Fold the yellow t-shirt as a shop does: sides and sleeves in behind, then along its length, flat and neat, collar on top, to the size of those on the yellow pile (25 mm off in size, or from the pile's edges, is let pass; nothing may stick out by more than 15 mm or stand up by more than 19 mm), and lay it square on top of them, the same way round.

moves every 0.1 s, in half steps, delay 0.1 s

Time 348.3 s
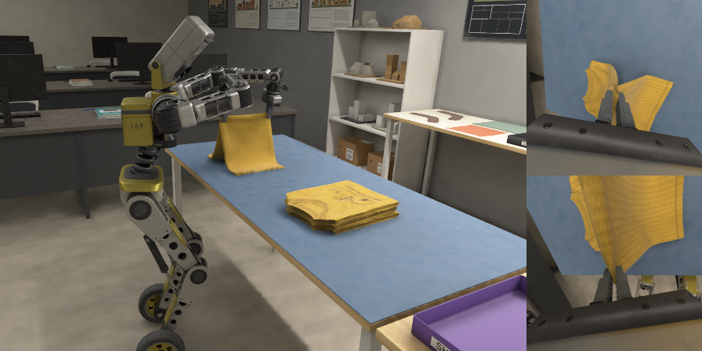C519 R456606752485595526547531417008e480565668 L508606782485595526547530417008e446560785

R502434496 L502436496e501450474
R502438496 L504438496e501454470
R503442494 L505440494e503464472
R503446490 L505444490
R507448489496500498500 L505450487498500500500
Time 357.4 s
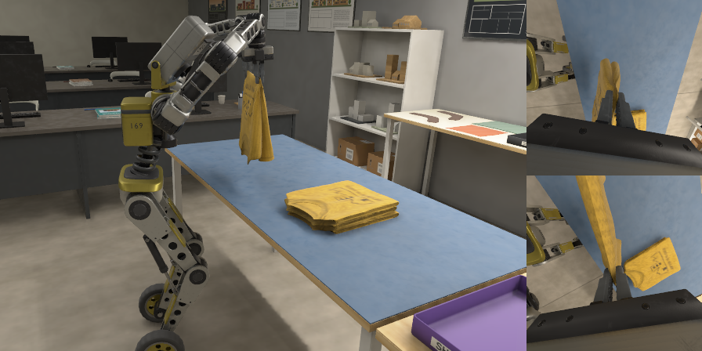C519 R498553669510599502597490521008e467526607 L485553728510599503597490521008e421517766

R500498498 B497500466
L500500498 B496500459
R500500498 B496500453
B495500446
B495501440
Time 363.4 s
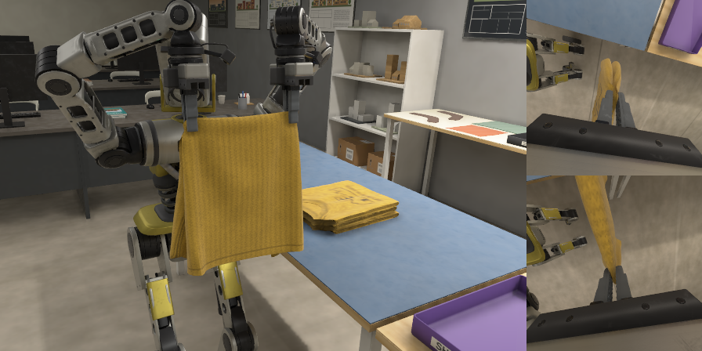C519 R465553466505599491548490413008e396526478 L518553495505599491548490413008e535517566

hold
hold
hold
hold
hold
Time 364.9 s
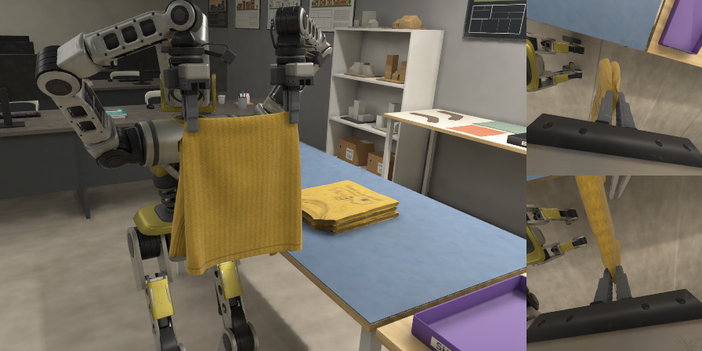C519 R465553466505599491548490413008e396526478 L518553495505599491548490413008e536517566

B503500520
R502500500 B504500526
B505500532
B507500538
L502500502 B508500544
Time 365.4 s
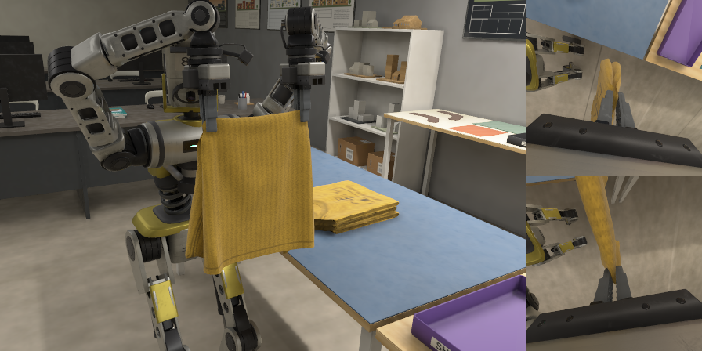C519 R476553467506599492556490418008e405526473 L526553501506599492556490418008e536517572

B508501550
B509501555
B510501560
R502500500 B510500564
B511500568
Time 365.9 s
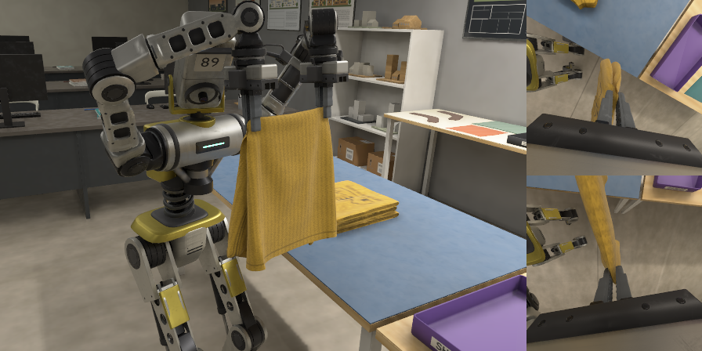C519 R499553471507599493572490431008e427526463 L541553515508599493572490431008e536517587

B512501572
B512501575
B513501578
B513501580
B513501582
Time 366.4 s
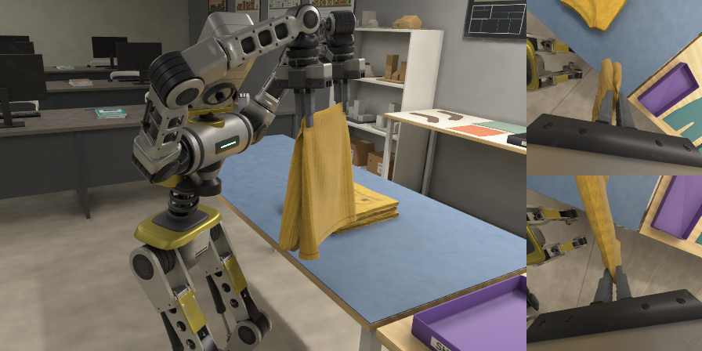C519 R528553485509599495588490454008e460526457 L555553539509599496588490454008e531517606

L500500502500498500500 B513501583
B514501584
B514501584
R500500500500498500500 B514501584
B514501583
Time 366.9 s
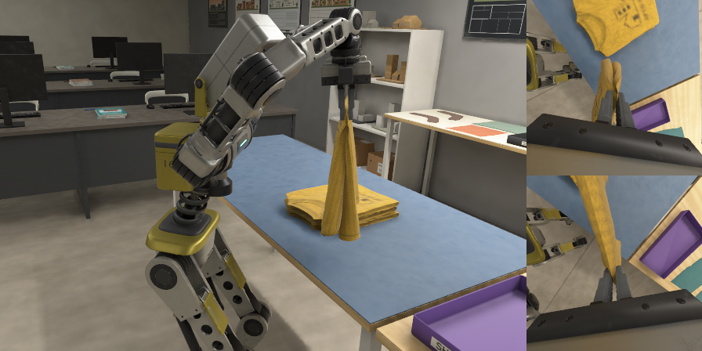C519 R554553510510599499598490484008e498526462 L563553570510599499598490485008e519517626

B513501582
B513501580
B513501578
B512501575
B512501572
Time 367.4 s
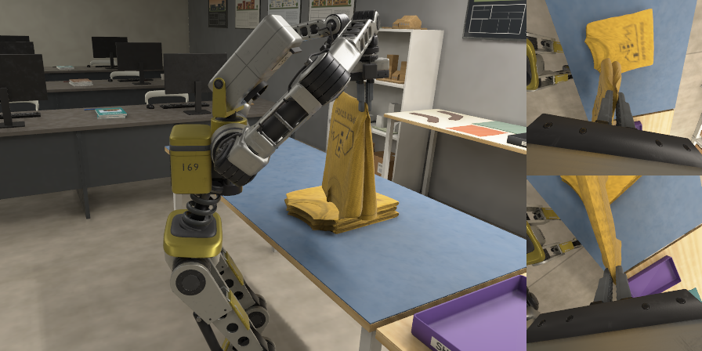C519 R570553540510599502598490516008e532526478 L561553600510599502598490515008e501517640

B511501568
B510500564
B510500559
L500498498 B509500554
B508501549
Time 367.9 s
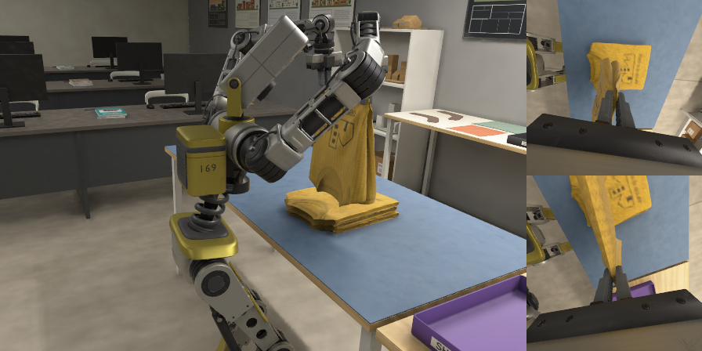C519 R576553567509599504591490539008e556526498 L552553623509599504592490539008e485517647

L500500500 B507501544
B507500539
R500500498 B505500533
B504500526
B503500519
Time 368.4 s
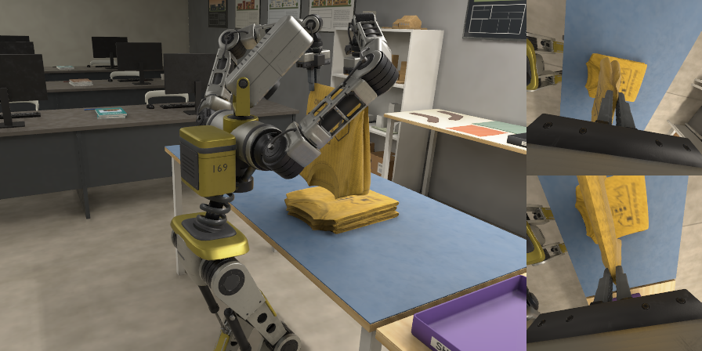C519 R577553584508599505585490552008e567526514 L545553636509599506585490552008e473517650

L500500498 B502500513
R500500498500502500500 L502500498 B501500507
L500500498500502500500
R500498498
hold
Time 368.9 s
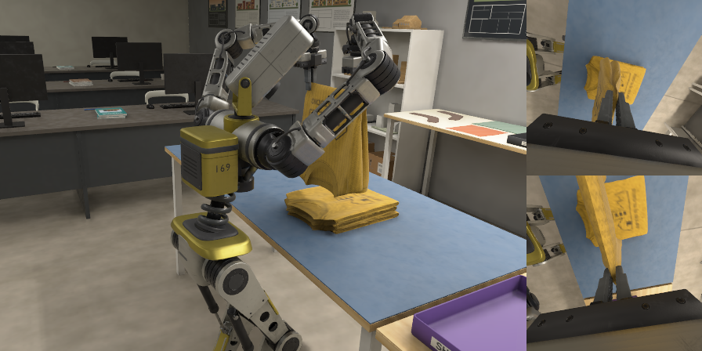C519 R576553588508599506583490554008e570526518 L543553638508599506583490554008e470517650

hold
hold
hold
hold
hold
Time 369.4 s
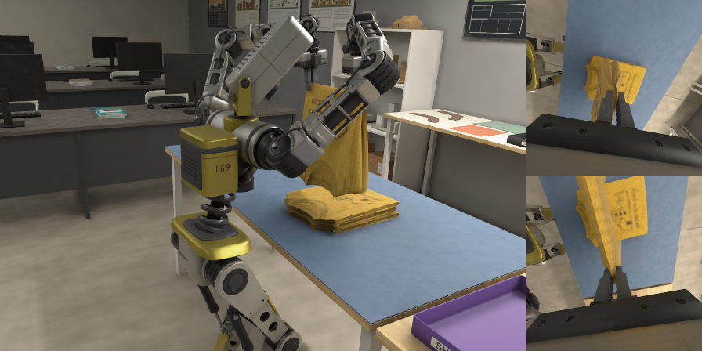C519 R576553587508599506583490554008e570526518 L543553638508599506583490554008e470517650

hold
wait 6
R494500497 L496498496
R489500493500500502500 L491496491
R483498488498500502500 L485496488498500502500
R479498486498500502500 L481498486498500504500
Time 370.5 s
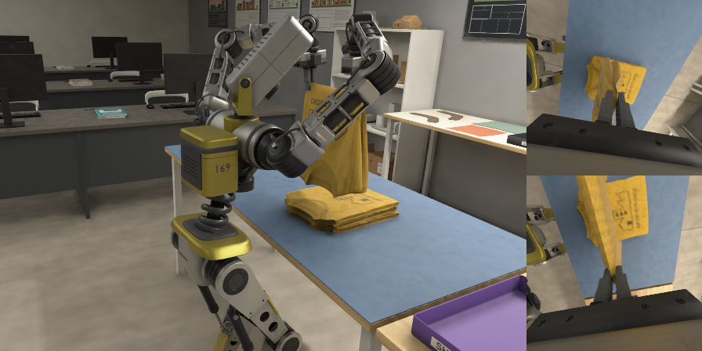C519 R575553587508600505583490554008e570526517 L542553637508599506583490554008e470517650

R477500486498500504500 L477500486498500504500
R476502483497500506500 L476502483498500504500
R472504481498500504500 L472502483495500506500
R470504481498500504500 L470504483495500506500
R468504480495500506500 L470504481497500506500
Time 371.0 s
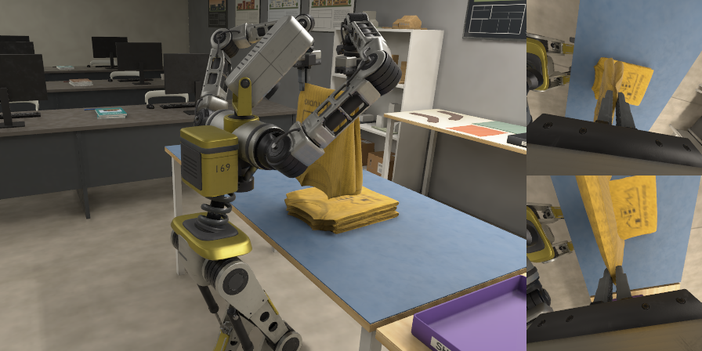C519 R569553582505600503584494554008e569526514 L536553633505600503584494554008e466517650

R466506478495500508500 L468506479497500506500
R466508478495500506500 L468508479495500506500
R466508478495500506500e494496483 L466508478495500506500
R466508478495500508500e494496483 L464508478495500506500
R466510478497500508500 L464510476495500508500
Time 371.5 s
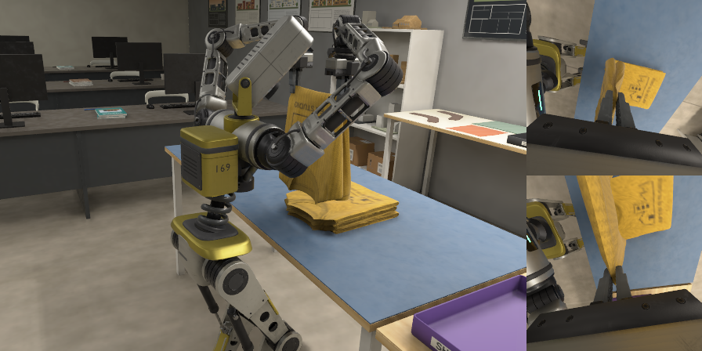C519 R560555577500600499584501554008e569526510 L527555627500600500584500554008e461517651

R464514478495500508500 L466514476495500508500
R464518476495500508500 L464518476495500508500e492512519
R464520476495500508500 L464522478495500508500e494516521
R468524480495500508500 L468524480495500508500e491510513
R476526483495500506500 L475526485495500506500
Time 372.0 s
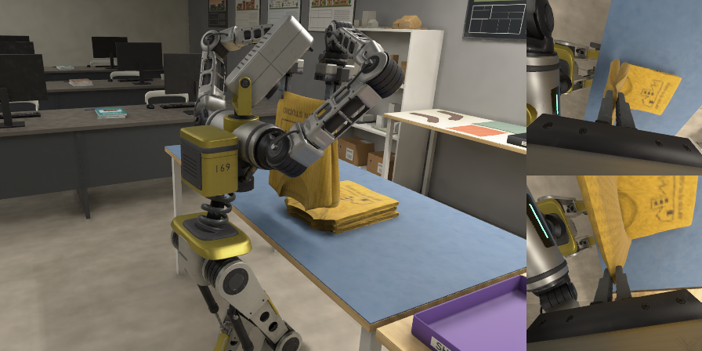C519 R550560570493600495584508554008e569527506 L517560621493600496584508554008e457519654

R481528488497500506500 L481528488497500506500
R487528493 L487528493498500504500
R492530495 L492528495498500502500
R494530495498500502500 L494530495498500502500
R494530495 L494530495
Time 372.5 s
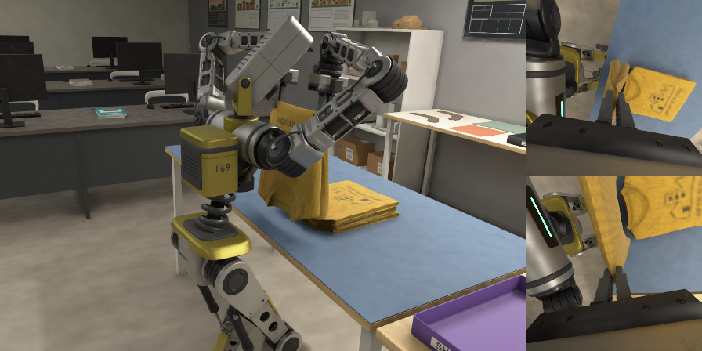C519 R545567567490599493583512554008e570529503 L513567618490599493583512554008e456521657

R496528498e503504494 L496528498
R498524500e501502494 L496526500
R498520500 L498522500
R500518500500500502500 L500518500
R500510498
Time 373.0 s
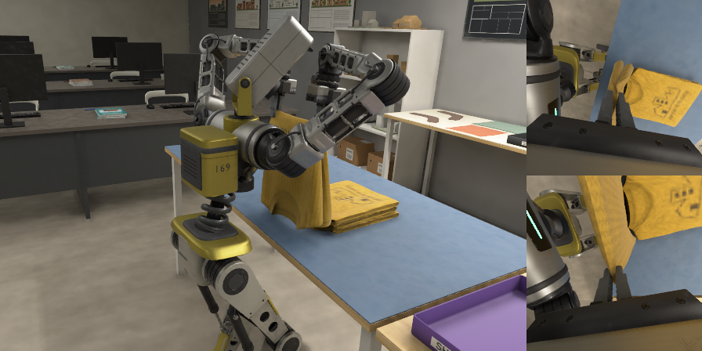C519 R544575567489599492583514554008e571530503 L511575617489599493583513554008e456522658

L500502500
R500500500
hold
hold
L500500500
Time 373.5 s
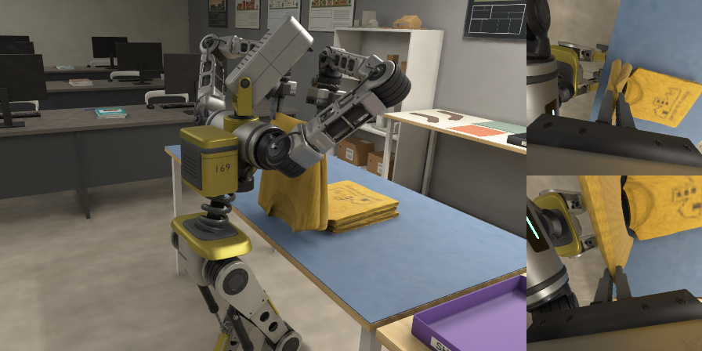C519 R544576567488599492583514554008e572531503 L512576617489599493583513554008e456522659

hold
hold
hold
hold
hold
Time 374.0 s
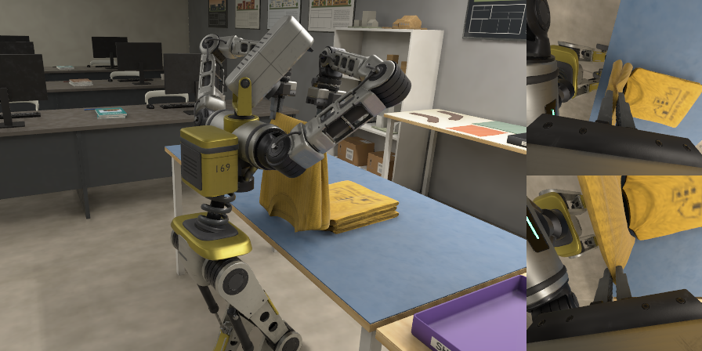C519 R544576567488599492583514554008e572531503 L512576617489599493583513554008e456522659

hold
hold
hold
hold
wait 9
R498500502504500502500 L500500498496498500500
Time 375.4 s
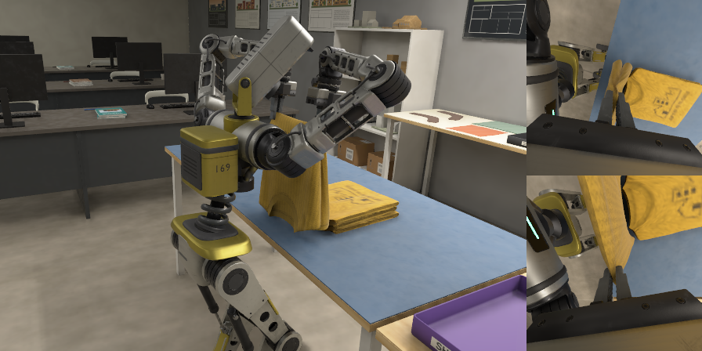C519 R544576567488599492583514554008e572531503 L512576617489599493583513554008e456522659

R498500502510502505500 L502500498490498495500
R498500504513502507500 L502500496487498493500
R498498504515502510500 L502498496485498490500
R498498504517502512500 L502498496483498488500
R498498504517502512500 L502498496483496488500
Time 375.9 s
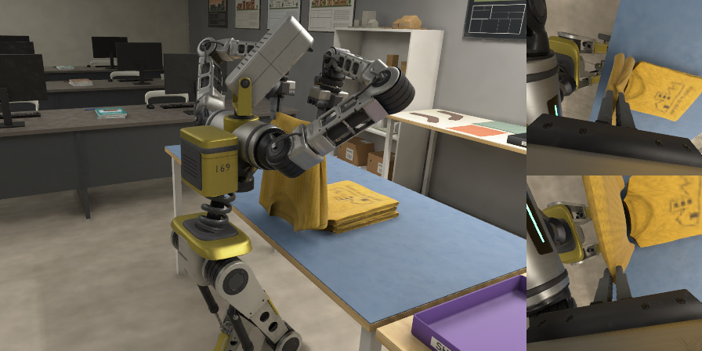C519 R544576568482598503583514554008e573534498 L512576616495598482583514554008e453525662

R498498504513502509500 L502498496485498492500
R498500504511502507500 L502498496488498495500
L502500498494498495500
hold
R500498500
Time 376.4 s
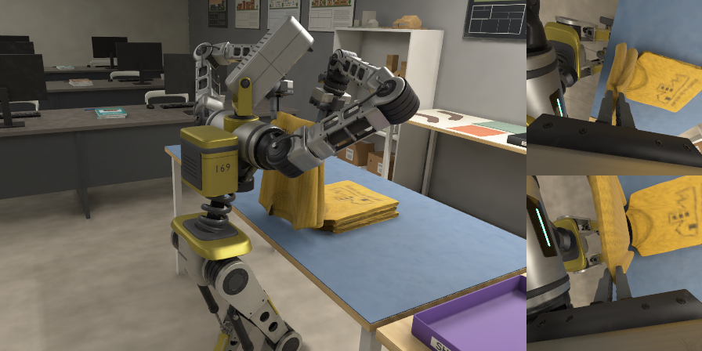C519 R543576568476596513583514554008e575539493 L513576616502596472583514554008e449530666

hold
hold
hold
hold
hold
hold
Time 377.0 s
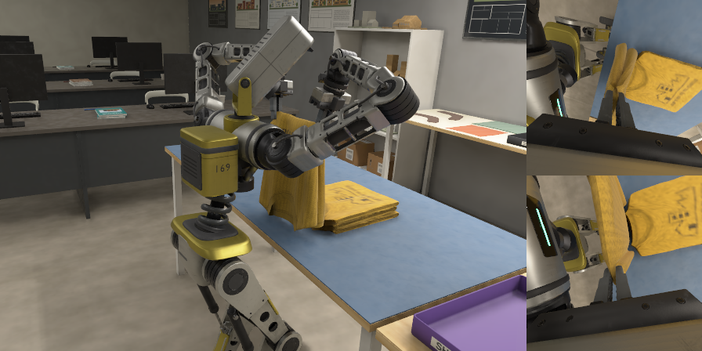C519 R543576568476596513583514554008e575539493 L513576616502596473583514554008e449530666

hold
hold
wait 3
R508500505 L508500505
R517502510 L515500510
R523504514 L523502514
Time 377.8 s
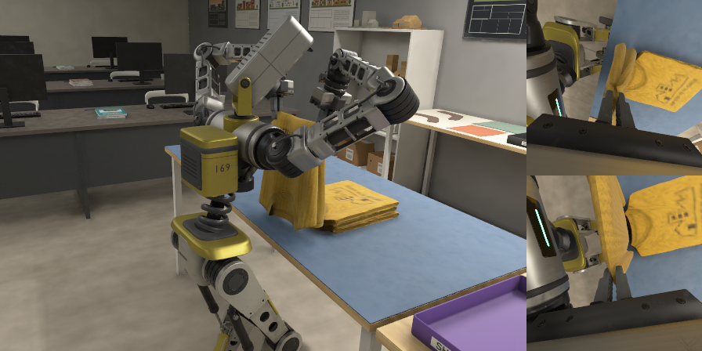C519 R544576569476596513583514554008e575539494 L514576616502596473583513554008e449530666

R526502517e501498508 L526504517
R528504519 L528504519e516496498
R532504521502500498500 L532504521500500498500
R536508522 L536508522
R538510524 L538510524500500498500
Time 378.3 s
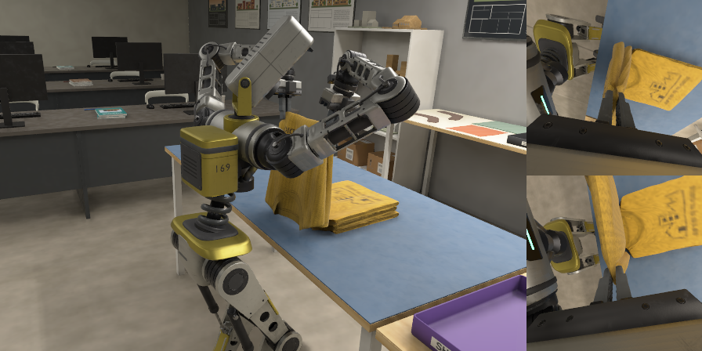C519 R552577574476596513583513554008e576539497 L521577621502596473583513554008e454529666

R539512526 L539510526502500498500
R541514527502500498500 L541512527502500498500
R543518527502500496500 L543518527
R545522529 L545522529502500498500
R545526531500500496500e507502525 L547526531502500496500
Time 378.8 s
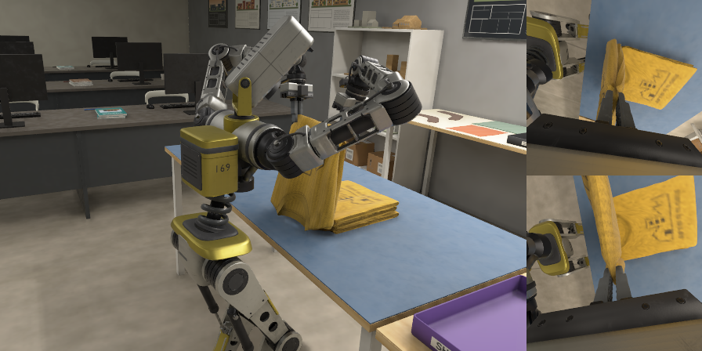C519 R563581581478596514583511554008e580541502 L533581629503596474583512554008e462530667

R547530529500500496500 L547530531502500496500
R547532529500500496500 L545534529504500498500
R547536529500500496500 L547536529504500498500
R545536529500500496500 L545536529504500498500
R543538527498500496500 L543538531504500498500
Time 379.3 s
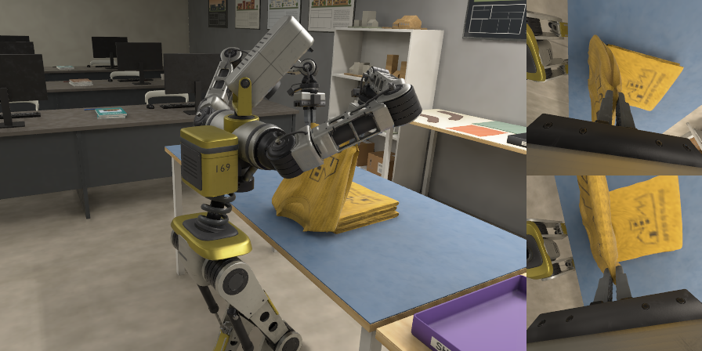C519 R576590589481597514583509554008e583544509 L546590637505597477584509554008e472533668

R543540527499500494500 L543540529504500498500
R543542527499500494500 L541542529506500501500
R542542525496500496500 L539542528506500501500
R540542524496500496500e505510533 L539542526506500499500e537512492
R538542524497500494500 L537542526506500499500
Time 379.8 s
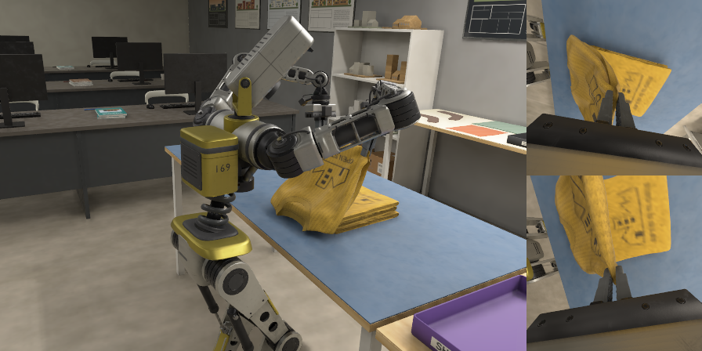C519 R588602597484598511584507554008e586548518 L557602645504598481584507554008e483538668

R536540522499500494500 L534540524506500501500
R536538520499500494500 L532538521506500501500
R534538520497500494500 L532536521506500501500
R530536517496500496500 L530534521506500501500e530526497
R528532517496500496500 L528534519506500501500e528534503
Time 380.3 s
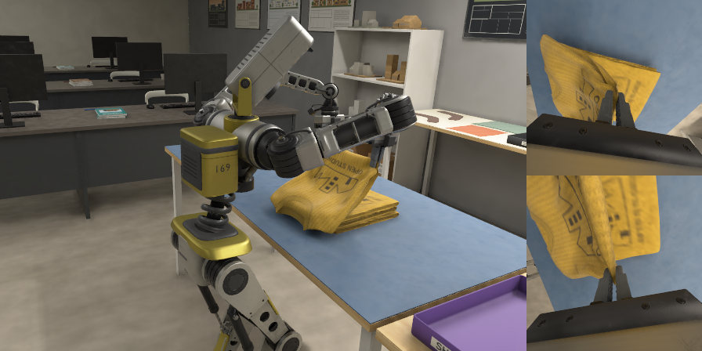C519 R598613602490599508584504554008e587552527 L566612651503599487584504554008e493543666

R527530515498500496500 L524532517506500501500
R523528514498500496500 L521528514506500501500
R521526512498500496500 L521524512
R517522510498500496500 L519522512504500498500
R515518508498500496500 L515520512
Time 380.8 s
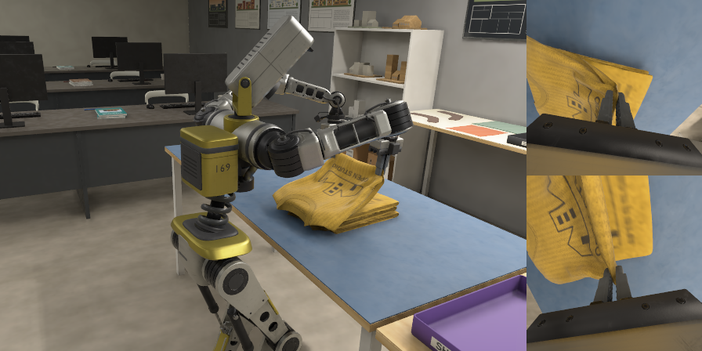C519 R604621606493600506584503554008e588557534 L572620656503600491584503554008e500550665

R513516507 L511514509504498500500
L506510505
hold
hold
hold
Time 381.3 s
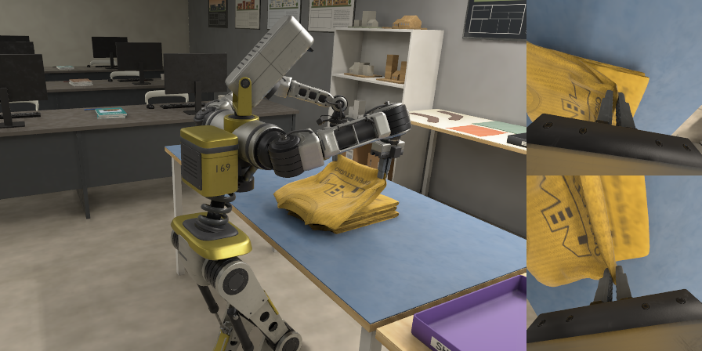C519 R606623607494600505584502554008e588559536 L574623657502600493584502555008e503552664

hold
hold
R500500500
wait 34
R494492495498500498500 L494490497
R487482491 L487482493
R479474486 L479474488
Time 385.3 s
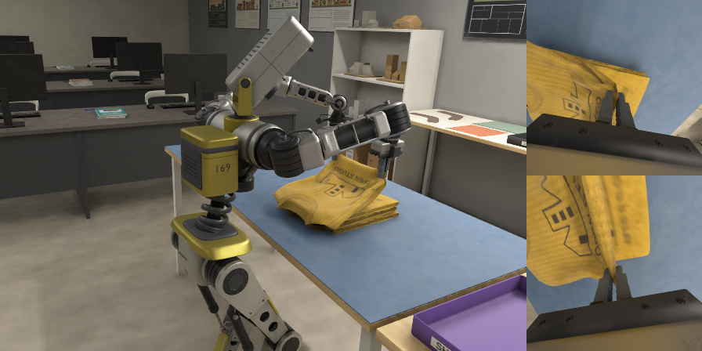C519 R605622607495600504584502554008e587558536 L573622657502600493584502555008e502552664

R477472486 L476472483502500500500
R476466483498500498500 L474466483
R472462481 L472462483502500500500
R468456479 L468456480502500500500
R466452478498500498500e488466477 L466452478502500502500
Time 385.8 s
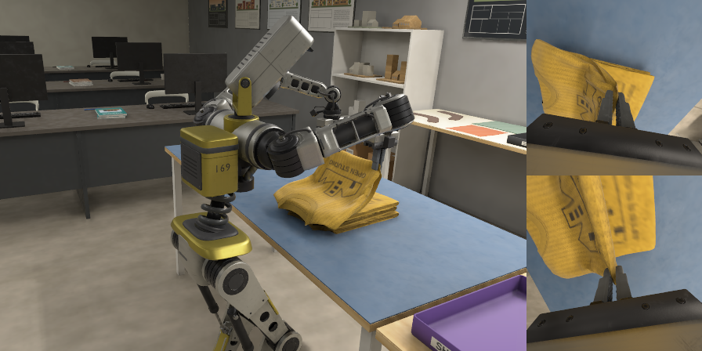C519 R598613602496600504584501554008e587552530 L566613652503600495584500555008e496545665

R466446478e484462476 L464448478504500502500
R464444476498500498500 L464444478504500500500
R463442474498500498500 L462440476
R463438474498500496500 L460438476504500500500
R462436476498500496500 L460436476506500499500
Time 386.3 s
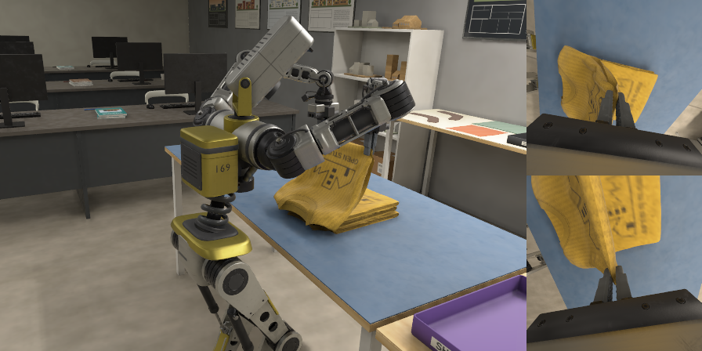C519 R589598596499600503584499554008e583543523 L556598646502600498584499555008e486536664

R464434476498500496500 L462434476
R468432479500500496500 L466434480504500498500
R472432481501500494500e476466483 L472434483504500498500
R477434486500500496500e475468489 L477434486504500498500
R483434490500500496500e479474494 L485434490502500496500
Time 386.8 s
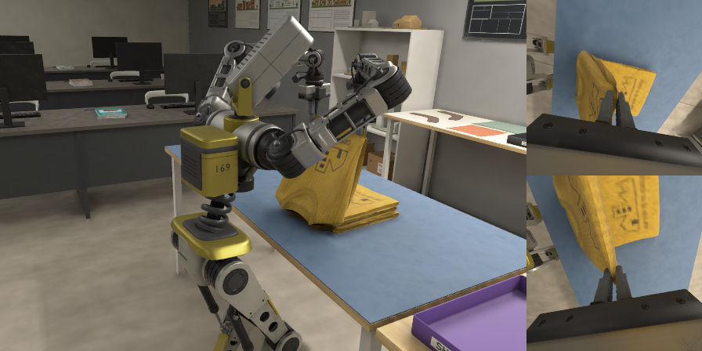C519 R580579590504600503584495554008e577535517 L547580640504600503584495554008e477527661

R489436493e482478496 L489436491
R491440493502500498500e482478498 L491438493502500498500
R490444495502498496500 L491442493502500498500
R492446495 L492446495502500496500
R496452498500500498500 L494452499
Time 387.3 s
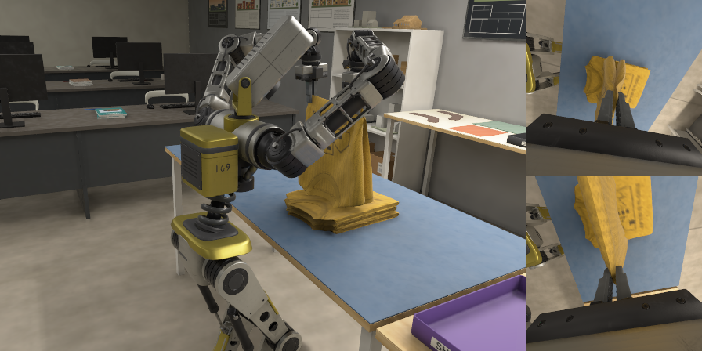C519 R577563588507600505583491554008e572528516 L544563638507600505584492554008e473522656

R498458498502500498500 L498458500
R498464500502500498500 L500464498502500498500
R498472500 L500472498
R498484500 L498484500
R500494500
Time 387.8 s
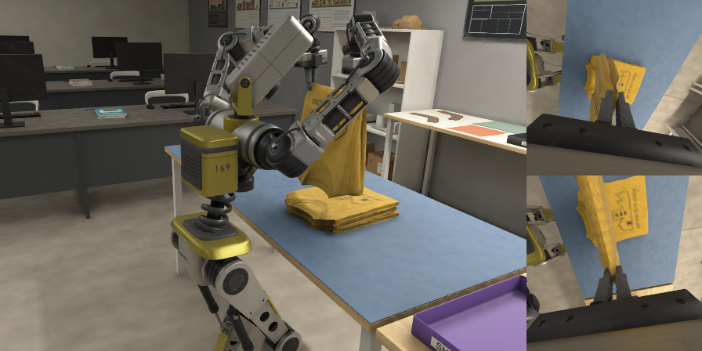C519 R576553587508600506584490554008e569525517 L543553638509599506583489554008e472520653

hold
hold
hold
hold
hold
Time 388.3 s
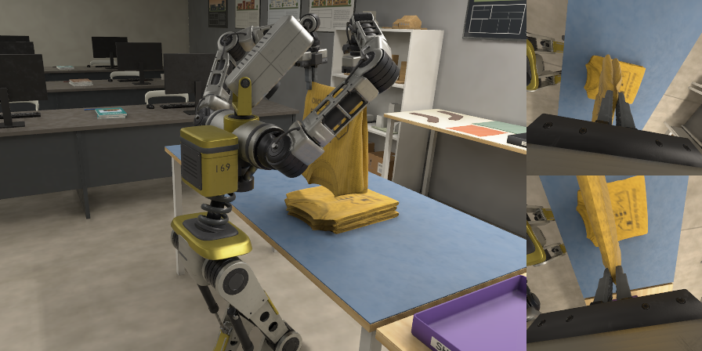C519 R576553587508600506583490554008e569525518 L543553638509599506583489554008e472520653

B500500499
B499500496
B498500490
B496500483
B495500476
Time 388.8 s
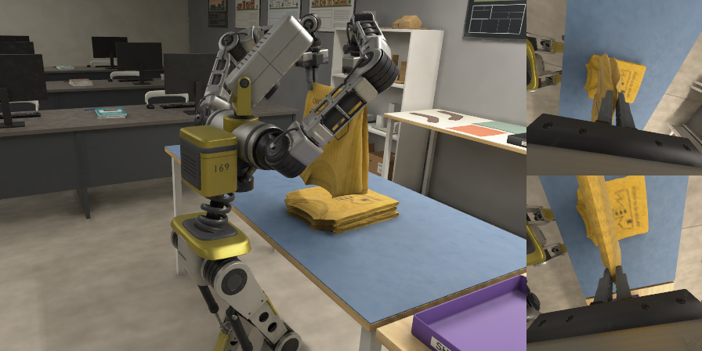C519 R576553585508600505585490552008e568525516 L545553636509599506584489552008e473520653

B493500469
R500500498 B492500463
L500498498 B491501458
B490501452
B489500447
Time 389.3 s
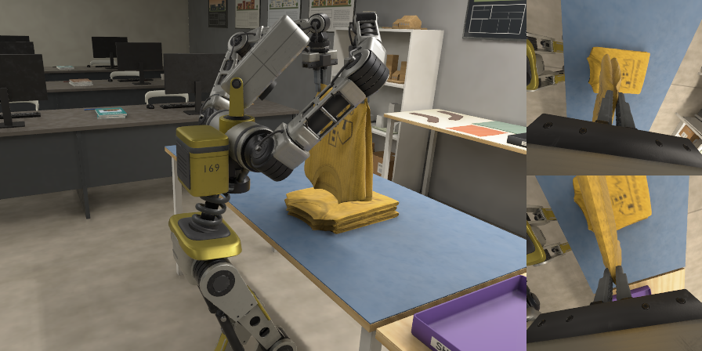C519 R575553569509600504591490541008e559525503 L551553624509599505591489541008e482520651

L500500498 B488500442
R500498498 L500500498500502500500 B487501437
L500500500 B486501433
B485501429
R498500498500502498500 B484501426
